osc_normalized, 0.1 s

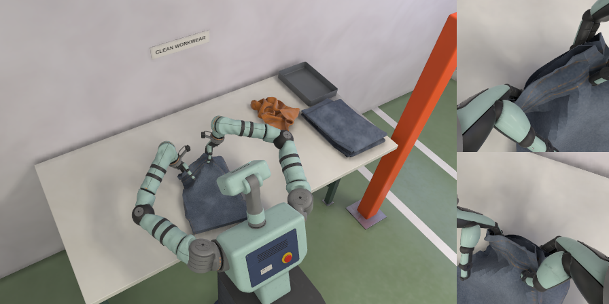R 566 -30 120, -53 45 -72, 76 -14 -64, 19, tips 15 30 103, 17 72 108, 3 52 107. L 557 61 72, -70 -34 -62, -69 13 71, 81, tips 12 10 103, 17 -89 104, 4 -90 105. Base. Camera -496 550 1554, 56 -36 -75, -52 -86 3

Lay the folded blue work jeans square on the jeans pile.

[0.000, 0.000, 0.000, 0.000, 0.000, 0.000, 0.90, 0.000, 0.000, 0.000, 0.000, 0.000, 0.000, 0.000, 0.000, 0.000, 0.001, 0.000, 0.022, 0.000, 0.000, 0.000, -1.00, 0.000, 0.000, 0.000, 0.000, 0.000, 0.000, 0.000, 0.000, 0.000, 0.000, 0.000, 0.000]
